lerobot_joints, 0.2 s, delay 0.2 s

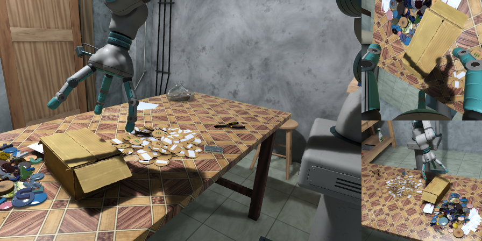R joints -26 30 14 72 19 52 122, 646 308 189, 10 33 -94, -26 -90 -35, 184, tips 0 -115 175, 83 48 180, -84 49 180. Camera 136 779 412, 46 -83 -33, -86 -50 7
{"j1.pos": -25.6, "j2.pos": 29.9, "j3.pos": 14.4, "j4.pos": 71.6, "j5.pos": 19.1, "j6.pos": 51.5, "j7.pos": 121.5, "grip.pos": 100, "thumb_x.pos": 0.0, "thumb_y.pos": -115.5, "thumb_z.pos": 174.7, "index_x.pos": 82.7, "index_y.pos": 47.9, "index_z.pos": 180.4, "middle_x.pos": -83.8, "middle_y.pos": 48.5, "middle_z.pos": 180.3}

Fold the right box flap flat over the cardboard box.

{"j1.pos": -25.3, "j2.pos": 27.7, "j3.pos": 14.3, "j4.pos": 73.2, "j5.pos": 18.9, "j6.pos": 52.7, "j7.pos": 121.6, "grip.pos": 100, "thumb_x.pos": 0.0, "thumb_y.pos": -106.8, "thumb_z.pos": 178.6, "index_x.pos": 91.2, "index_y.pos": 53.1, "index_z.pos": 178.7, "middle_x.pos": -91.8, "middle_y.pos": 53.0, "middle_z.pos": 178.8}
